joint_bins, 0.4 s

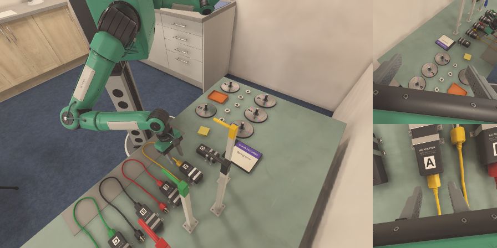R joints -42 25 35 128 -150 82 33, 256 -542 58, 23 -21 -95, -67 -74 0, 44. L joints 72 18 -37 90 -86 84 -36, 624 -18 538, 3 -83 -56, -98 8 -18, 110. Torso joints 703. Camera 350 -961 741, -6 67 -74, 100 1 -7

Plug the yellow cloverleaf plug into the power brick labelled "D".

133 125 117 112 120 114 125 102 128 128 128 128 128 128 128 255 128
